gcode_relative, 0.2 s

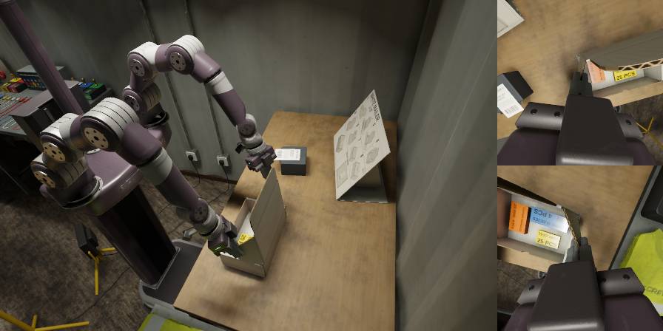R 524 -150 178, 34 12 -93, 46 -89 5, 6. L 543 132 200, 33 -12 -94, -47 -88 -5, 2. Base. Camera 802 -521 928, -34 66 -67, 93 35 -13

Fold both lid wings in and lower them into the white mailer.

T1 G91 G1 X-3.5 Y4.1 Z-0.7 A0.5 B-0.8 C-4.0 S0.4
T2 G91 G1 X-2.2 Y-3.4 Z-1.3 A-0.3 B-0.9 C4.2 S0.0
